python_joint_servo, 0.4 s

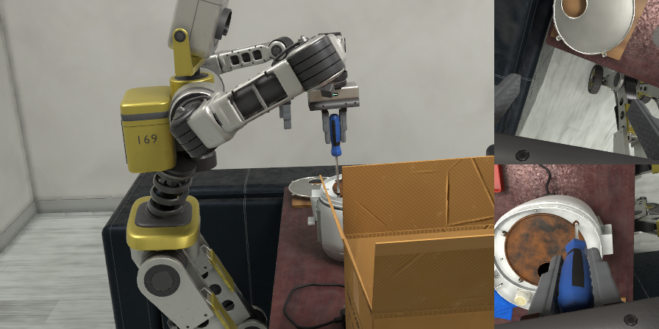R joints 123 29 -103 113 -63 83 -8, 356 -71 321, 3 0 -100, -100 6 -3, 24. L joints 132 98 -120 128 93 -103 31, 287 391 241, 0 0 -100, 0 -100 0, 110. Torso joints 396. Base. Camera 97 -1621 817, 3 94 -33, 100 -6 -7
right.servo_j([2.148, 0.502, -1.794, 1.967, -1.106, 1.451, -0.135])
right.gripper.move(0.024)
left.servo_j([2.309, 1.718, -2.098, 2.231, 1.619, -1.794, 0.547])
left.gripper.move(0.110)
torso.move(0.396)
base.move(0.000, 0.000, 0.000)

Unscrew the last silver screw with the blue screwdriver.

right.servo_j([2.033, 0.538, -1.687, 1.970, -1.175, 1.518, -1.006])
right.gripper.move(0.000)
left.servo_j([2.310, 1.715, -2.098, 2.228, 1.620, -1.794, 0.547])
